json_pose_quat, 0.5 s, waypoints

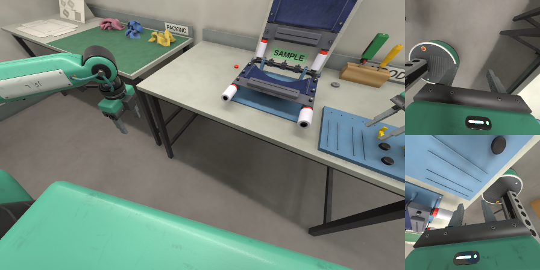R 575 -429 925, -12 41 -90, -89 -45 -9, 42. L 430 368 894, 0 0 -100, 100 -1 0, 72. Base. Head 15 51. Camera 128 20 1291, 61 16 -78, 26 -97 0
{"right": {"position": [0.575, -0.429, 0.925], "rotation": [0.149, -0.838, 0.500, 0.161], "gripper": 0.042}, "left": {"position": [0.430, 0.368, 0.894], "rotation": [0.001, -0.710, -0.704, -0.001], "gripper": 0.072}, "base": [0.000, 0.000, 0.000], "head": [0.262, 0.885]}

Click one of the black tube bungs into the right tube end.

{"right": {"position": [0.551, -0.522, 0.888], "rotation": [0.179, -0.770, 0.567, 0.231]}, "left": {"position": [0.430, 0.367, 0.894]}}
